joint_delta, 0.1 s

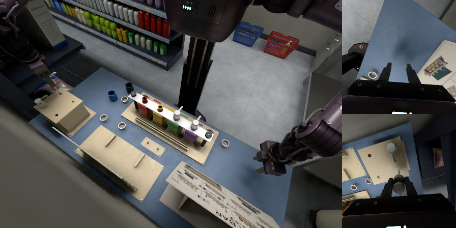R joints 94 72 -113 71 -72 8 109, 456 -546 190, 1 0 -100, -33 -94 -1, 32. L joints 80 73 -112 95 -58 -5 36, 404 417 98, 0 0 -100, 97 26 0, 41. Torso joints 890. Base. Camera 703 129 719, -51 -18 -84, -39 92 4

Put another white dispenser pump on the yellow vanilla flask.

R546514523516431487486469 L500499500499500500500500 B500500500
